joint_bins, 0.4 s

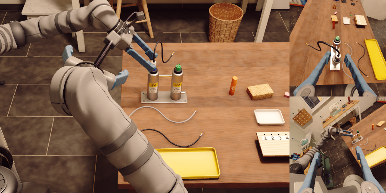R joints 76 39 -19 143 -120 108 28, 345 -61 492, 42 76 -50, 70 -62 -36, 124. L joints 49 46 -41 103 -140 81 -19, 657 211 184, 55 -40 -73, -58 -81 0, 50. Camera 108 -701 1059, 35 62 -70, 87 -49 1

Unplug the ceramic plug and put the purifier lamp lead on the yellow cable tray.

128 128 128 128 128 128 128 255 128 126 127 125 127 126 127 20
